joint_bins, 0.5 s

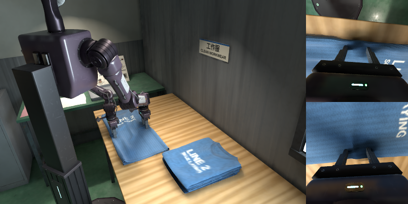R joints 22 2 -21 49 -24 -67 81, 507 -117 16, 0 0 -100, 63 78 0, 57. L joints 45 15 -100 75 -54 -36 103, 325 25 17, 0 0 -100, 63 78 0, 58. Torso joints 944. Base. Camera -601 -840 842, 78 45 -44, 47 -88 -6

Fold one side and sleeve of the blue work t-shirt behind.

128 128 128 128 128 128 128 124 128 128 128 128 129 128 127 123 128 128 128 128
